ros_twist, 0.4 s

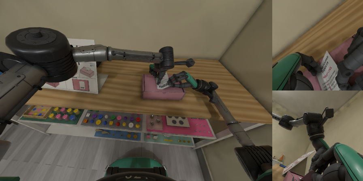R 490 -183 101, 4 93 -36, 16 35 92, 0, tips 13 37 124, 22 50 125, 5 52 124, -10 42 56, -22 41 51. L 544 -127 84, 2 0 -100, -100 4 -2, 41, tips 15 -19 124, 24 -75 125, 6 -75 125, -10 -40 66, -21 -39 60. Base. Head 0 41. Camera 137 1 442, 66 0 -75, 0 -100 0

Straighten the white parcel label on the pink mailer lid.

right_twist: {linear: {x: -0.007, y: -0.049, z: 0.014}, angular: {x: 0.00, y: 0.00, z: 0.00}}
right_gripper: {position: 0.012}
right_thumb: {thumb_x: 0.004, thumb_y: -0.016, thumb_z: 0.000}
right_index: {index_x: 0.000, index_y: 0.021, index_z: 0.000}
right_middle: {middle_x: 0.000, middle_y: 0.012, middle_z: 0.000}
right_ring: {ring_x: 0.001, ring_y: -0.003, ring_z: 0.005}
right_little: {little_x: 0.000, little_y: -0.004, little_z: 0.004}
left_twist: {linear: {x: 0.001, y: 0.001, z: 0.000}, angular: {x: 0.00, y: 0.00, z: 0.00}}
left_gripper: {position: 0.042}
left_thumb: {thumb_x: 0.000, thumb_y: 0.000, thumb_z: 0.000}
left_index: {index_x: 0.000, index_y: 0.000, index_z: 0.000}
left_middle: {middle_x: 0.000, middle_y: 0.000, middle_z: 0.000}
left_ring: {ring_x: 0.000, ring_y: 0.000, ring_z: 0.000}
left_little: {little_x: 0.000, little_y: 0.000, little_z: 0.000}
cmd_vel: {linear: {x: 0.000, y: 0.000}, angular: {z: 0.000}}
head: {pan: 0.00, tilt: 0.00}
